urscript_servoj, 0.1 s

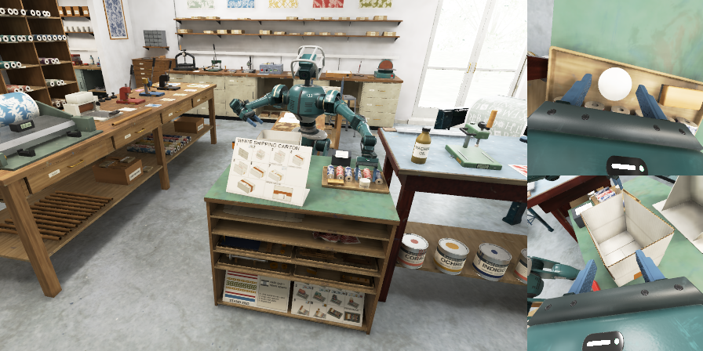R joints 64 45 -47 87 -61 77 -55, 514 -127 239, 0 87 -50, 100 0 -1, 70. L joints 71 51 -58 32 -110 69 -3, 587 614 59, 32 12 -94, 33 -94 -1, 80. Torso joints 375. Base. Camera 2136 871 786, -78 -45 -44, -51 86 1
servoj([1.1114, 0.7789, -0.8177, 1.5141, -1.0710, 1.3420, -0.9567]) # right
rq_move(93) # right
servoj([1.2310, 0.8879, -1.0063, 0.5553, -1.9226, 1.1973, -0.0576]) # left
rq_move(70) # left
set_torso([0.375])
set_base([0.000, 0.000, 0.0000])

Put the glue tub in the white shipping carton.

servoj([1.2102, 0.8718, -1.0047, 0.5267, -1.9163, 1.1648, -0.0710]) # left
